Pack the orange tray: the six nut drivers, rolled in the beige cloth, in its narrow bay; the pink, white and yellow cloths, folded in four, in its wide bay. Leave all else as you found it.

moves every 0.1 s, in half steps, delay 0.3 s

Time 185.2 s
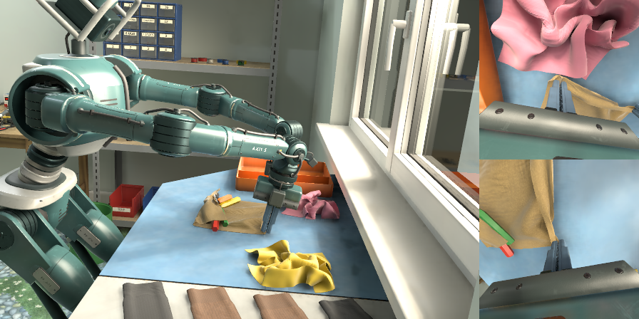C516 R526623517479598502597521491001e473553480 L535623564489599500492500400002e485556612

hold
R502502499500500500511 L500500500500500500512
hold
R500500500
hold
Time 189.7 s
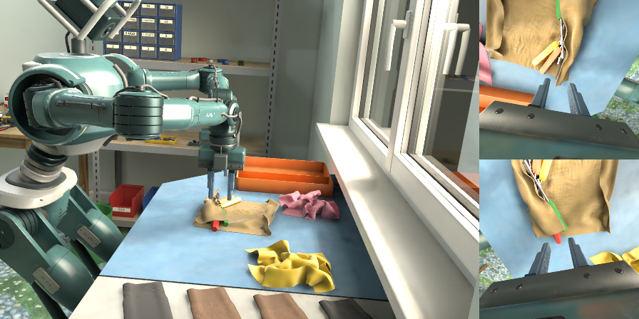C516 R497605523500600500600500492036e460540458 L493605572500600500400500508035e481544646

L500508503
L501518504500500500497
L502522506
L500524507
L500526507e498506507
L500528507500500500496
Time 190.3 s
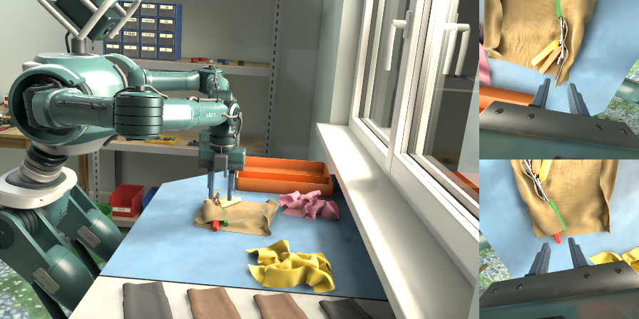C516 R497605523500600500600500493036e461540458 L493606573500600500400500507032e481545646

L500528507
L500528507
L500526507
L500524507
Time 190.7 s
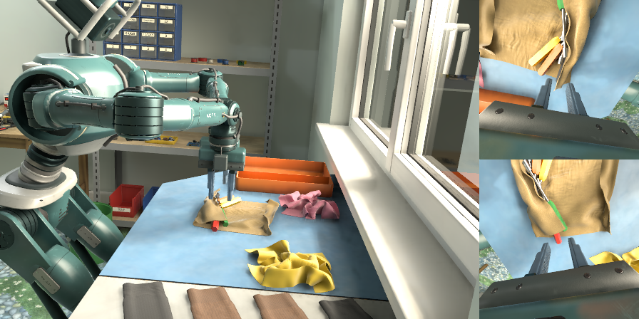C516 R497605523500600500600500493036e461540458 L493612575500600500400500507028e481547647

L500522507
L501518504500500500497
L501510502
hold
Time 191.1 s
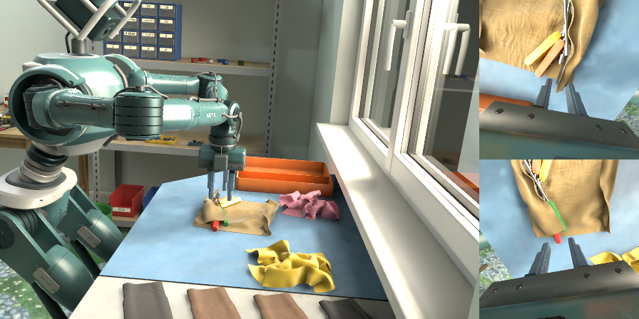C516 R497605523500600500600500493036e461540458 L493617576500600500400500507028e480550649

hold
hold
L500500500
hold
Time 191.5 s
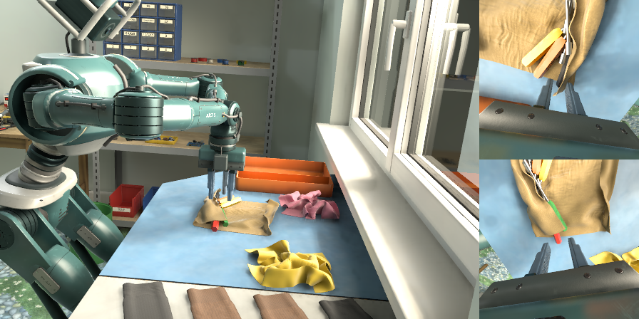C516 R497605523500600500600500493036e461540458 L494620577500600500400500507025e480552649

hold
L500500500500500500475
hold
hold
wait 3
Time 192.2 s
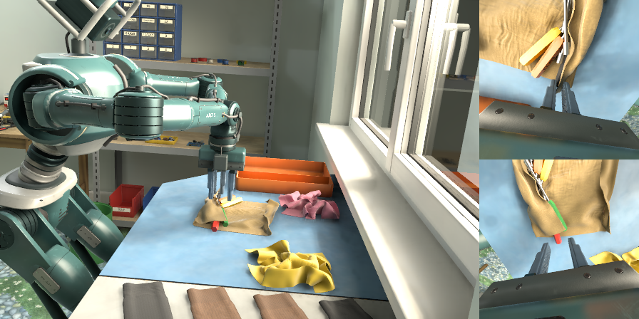C516 R497605523500600500600500493036e461540458 L493620577500600500400500507012e480552649

hold
R500500500
hold
hold
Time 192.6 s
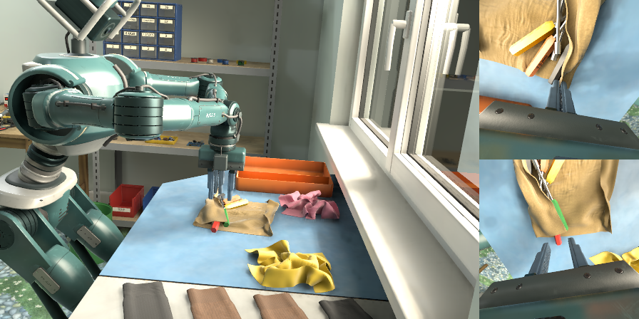C516 R497605523500600501600500493036e461540458 L494620576500600499400500507002e480552649

L497490502500500497500
L492476503501500494500
L491468502501500494500
L490470500501500494500
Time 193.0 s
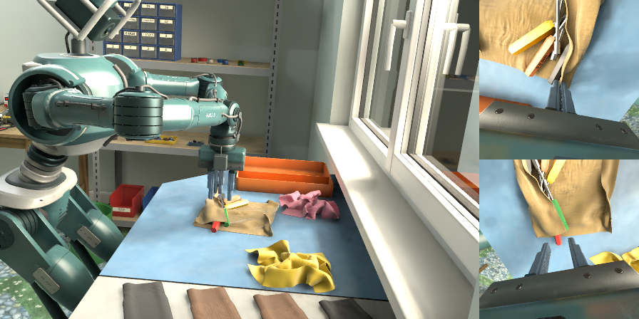C516 R497605523500600500600500493036e461540458 L494620576500600499400500508002e480552649

L490474500500500493500
L488476501
L484480502499500496500
L480486503500500493500e496484508
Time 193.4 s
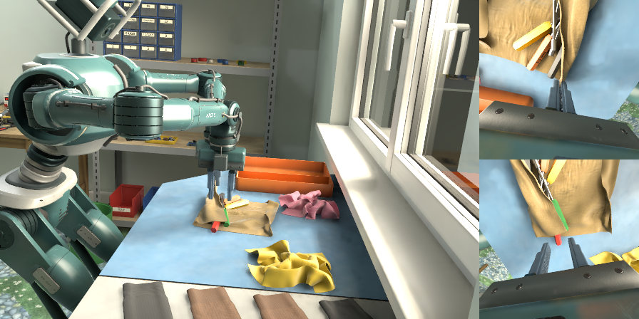C516 R497605523500600500600500493036e460540458 L491613577505600500400505507002e479548650

L475488504500500493500
L472488503500500493500
L472488503500500493500
L471492505501500494500
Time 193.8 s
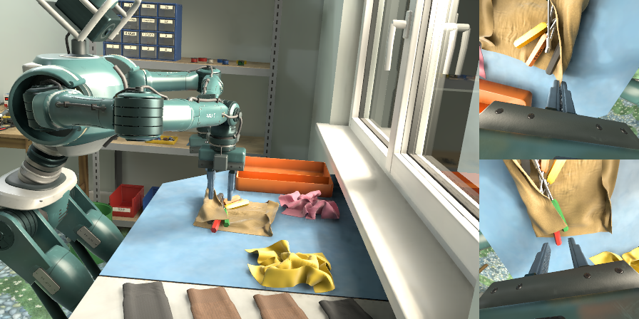C516 R497605523500600500600500493036e460540458 L487609578510600499401510507002e479545652

L472492503501500494500
L474494505500500493500
L475500504500500493500
L478508504498500494500
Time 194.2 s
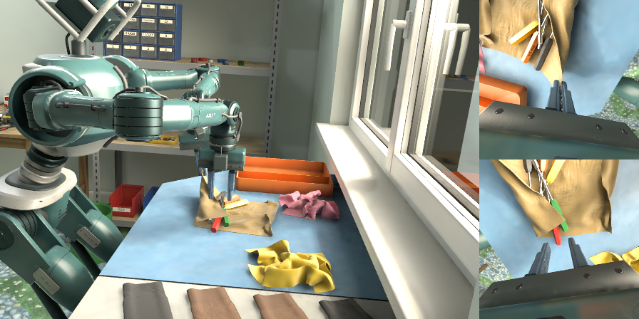C516 R497605523500600500600500493036e460541458 L481607578515599499401515507002e478544653

L478514504499500496500
L478516504501500494500
L480518503501500494500
L480522503501500494500
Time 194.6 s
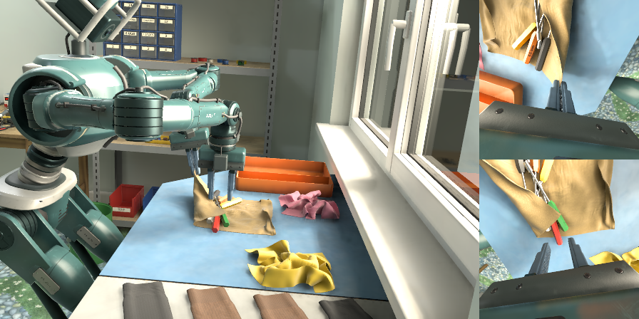C516 R497605523500600501600500493036e460541458 L476608579520598498402520507002e478544653

L480524503500502493500
L482524503
L490514503499500498500
L496506501
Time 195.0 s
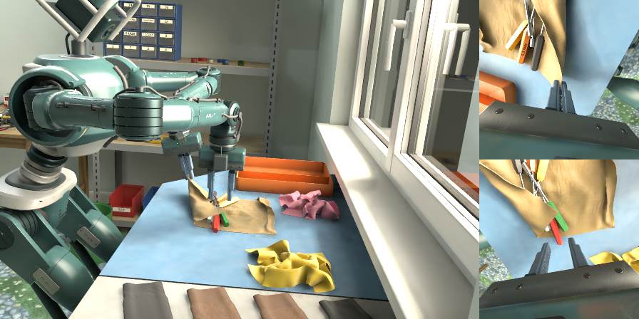C516 R497605523500600500600500493036e460541458 L471612580524597498403524507002e479546652

hold
hold
hold
hold
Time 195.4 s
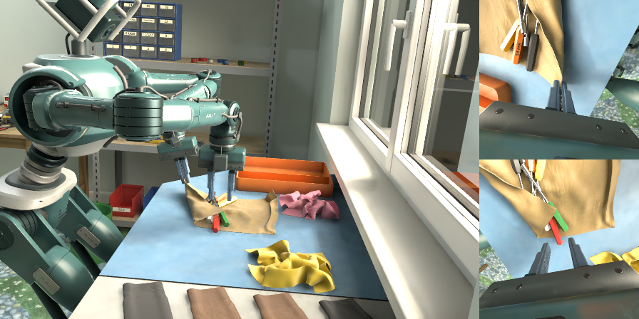C516 R497605523500600500600500493036e460541458 L469615581525597498404525507002e479548652

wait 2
R499506508e505494506
R496510518500500500503
R497514522
R497518525500500500504 L500500500
R496518528
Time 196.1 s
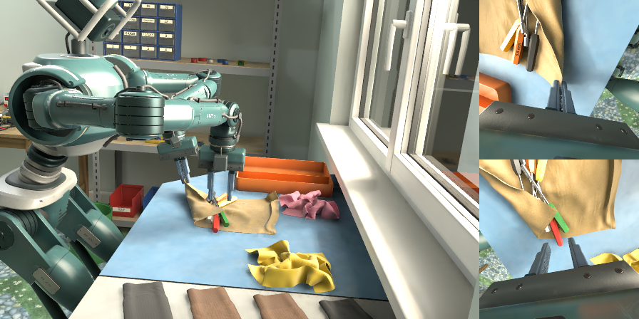C516 R497605525500600501600500493036e461540458 L469615581525597498404525507002e479548652

R495516529
R496516528
R498516527500500500503
R498516524
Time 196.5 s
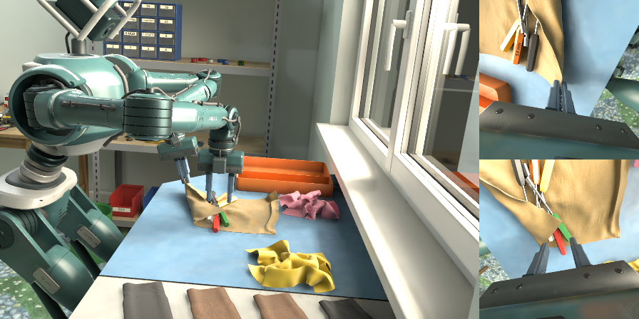C516 R496609530500600500600500493041e464541462 L469615581525597498404525507002e479548652

R497512520
R498506511
hold
hold
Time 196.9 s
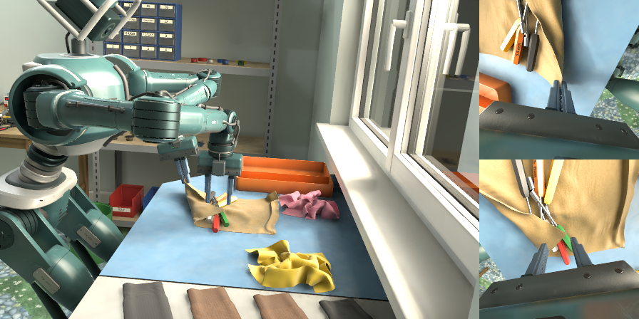C516 R495612535500600500600500493044e467543467 L469615581525597498404525507002e479548652

hold
R500506500
R501512502
R502516503
R501518504
R502518503
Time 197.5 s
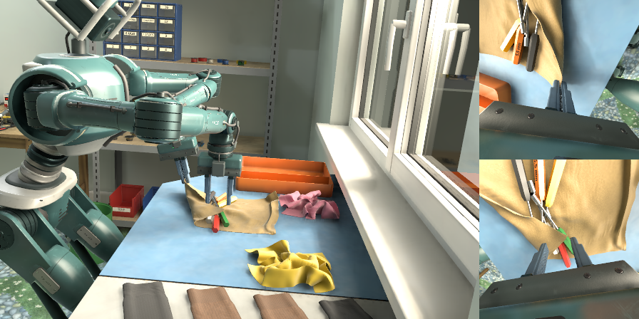C516 R495613537500600501600500493044e468544468 L469615581525597498404525507002e479548652

R502514503
R501508502
hold
hold
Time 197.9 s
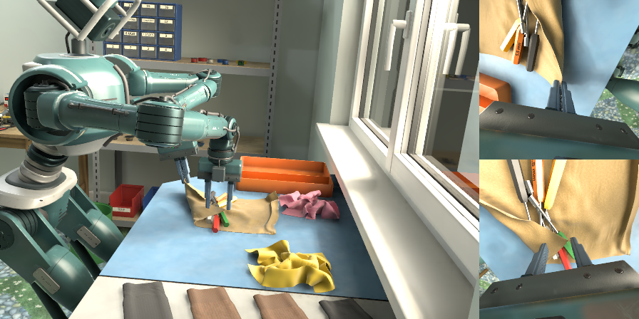C516 R496617538500600500600500493044e468546469 L469615581525597498404525507002e479548652

R497500500500500500494
R497500500500500500488
R497500500
R497500500500500500490
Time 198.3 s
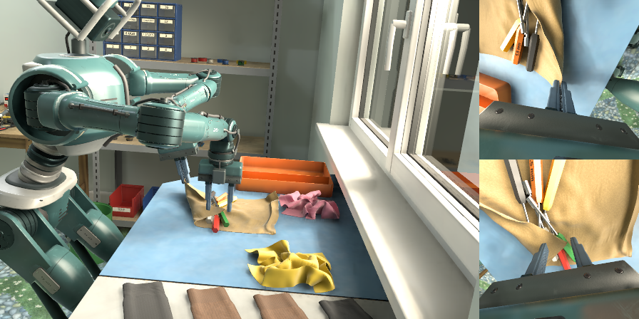C516 R496618538500600501600500493044e468547469 L469615581525597498404525507002e479548652

hold
R498500501500500500494
R497500500
R497500500500500500494
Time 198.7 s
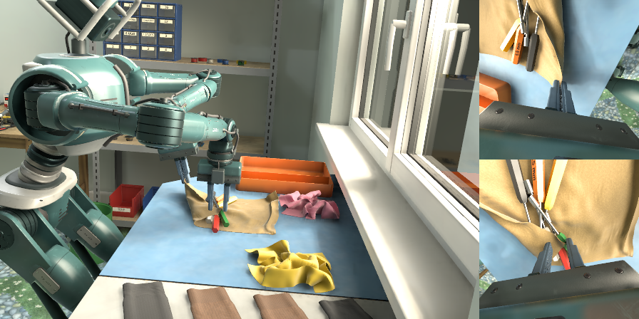C516 R495618538500600501600500493025e468547469 L469615581525597498404525507002e479548652

R497500500
R496500501500500500495
hold
hold
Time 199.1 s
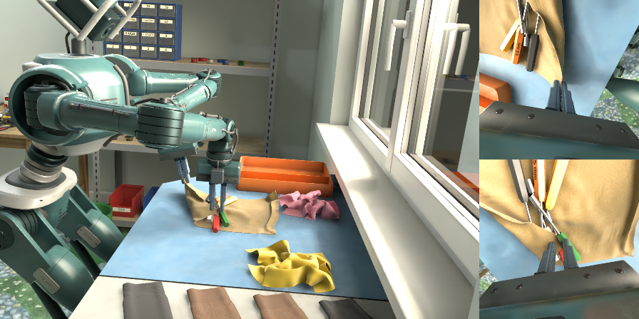C516 R495618538500600501600500493015e468547469 L469615581525597498404525507002e479548652

R498500501500500500494
hold
hold
R499500498
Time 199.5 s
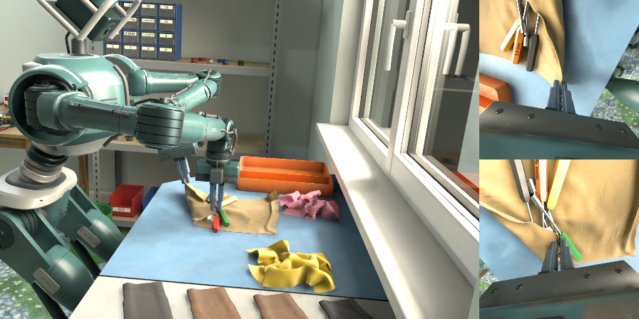C516 R494618538500600501600500493006e468547469 L469615581525597498404525507002e479548652

hold
R500500500
hold
R500498500
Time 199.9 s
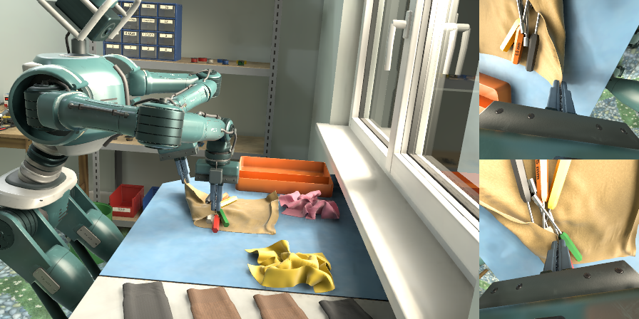C516 R494618538500600501600500493002e468547469 L469615581525597498404525507002e479548652

R496488498
R495478496e496480495
R494474495 L500502500501500502500
R491474494
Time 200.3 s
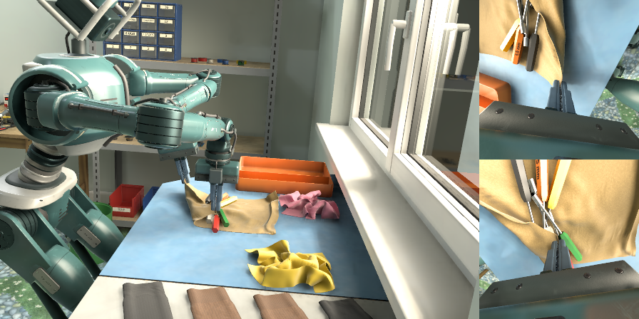C516 R494618538500600501600500493002e468547469 L469615581525597498404525507002e479548652

R488476494 L500502500500500503500
R485480494 L498502501500500503500
R480482493 L498502501500500503500
R476484491499500498500 L499502498500500503500
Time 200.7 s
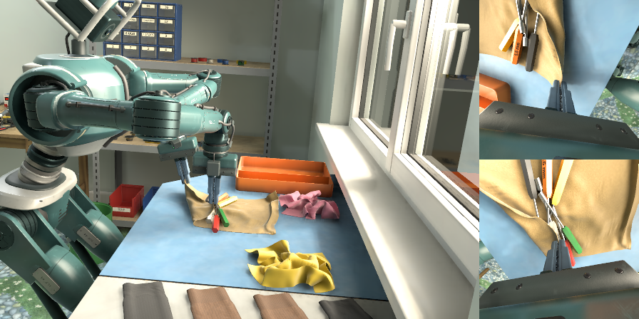C516 R492613537500600501600500493002e467543467 L469615581525597498403525508002e479548651

R469486489499500496500 L499502498
R463488488499500496500 L500502500501500502500
R460492487499500496500 L498502501502500503500
R462494489499500496500 L498504501500500503500
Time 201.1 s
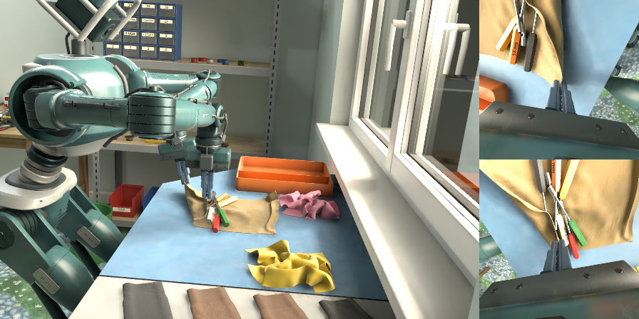C516 R487608535501600500600499493002e465541464 L469615581522598498403522507002e479549652

R463502491499500496500 L497504500500500503500
R464510489499500496500
R464518489499500496500 L499502498500500503500
R466522491501500494500 L500504500500500503500
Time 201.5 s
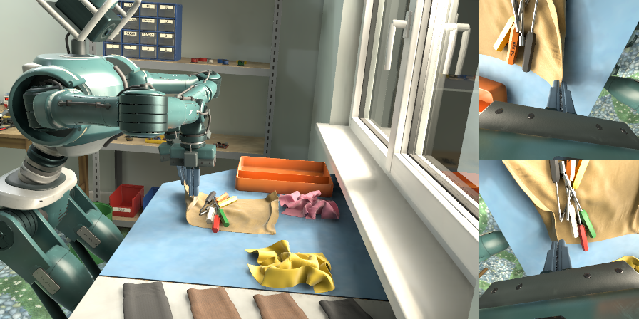C516 R480607533504600500600496493002e462539460 L469616581520598498402521507002e479549652

R470524493499500496500 L498504501
R472524493499500496500e499508498 L498504501501500502500
R476522495e499508498 L498506501
R481522495500500497500e499506498 L497508500500500503500
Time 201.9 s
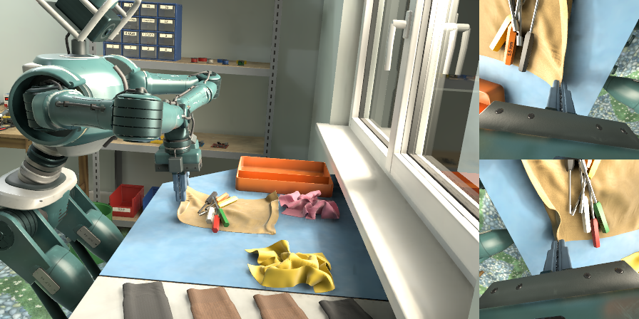C516 R471611531509600500599491493002e460541457 L469617581518598498402518507002e478550652

R484522495e499512498 L496510501500500503500
R485522497500500497500e500514500 L494512502500500503500
R486522498 L494514502
R486520498500500497500 L494514502500500503500
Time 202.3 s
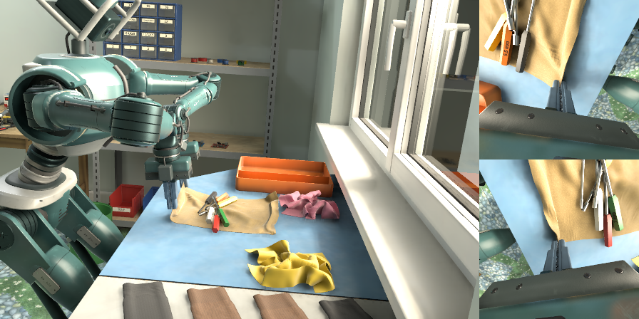C516 R466616529511599499599489493002e460543457 L468618581517599499402517507002e478550652

R489522498 L494514502
R492522499499500498500 L494512502501500502500
L496508501
R500504500
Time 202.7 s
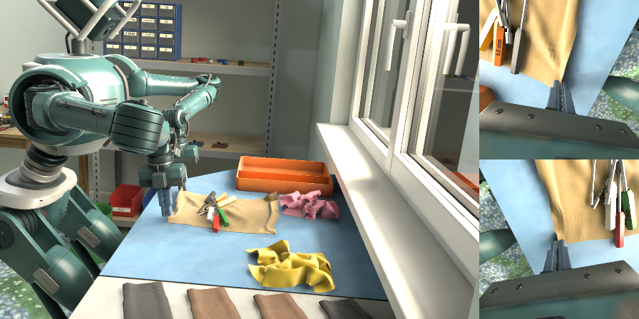C516 R463620529513599500599487493002e460546456 L467621581515599498401515507002e478552653

hold
hold
R500500500
hold
